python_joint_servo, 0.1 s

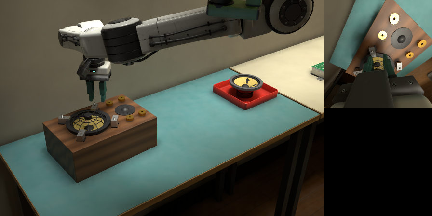R joints -28 79 103 70 -84 -74 35, 876 -105 985, 1 0 -100, -98 -19 -1, 29. Torso joints 577. Base. Camera 330 966 1650, 25 -82 -51, -96 -29 0
arm.servo_j([-0.485, 1.384, 1.791, 1.229, -1.461, -1.299, 0.604])
arm.gripper.move(0.029)
torso.move(0.577)
base.move(0.000, 0.000, 0.000)

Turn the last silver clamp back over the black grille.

arm.servo_j([-0.617, 1.411, 1.842, 1.436, -1.442, -1.282, 0.524])
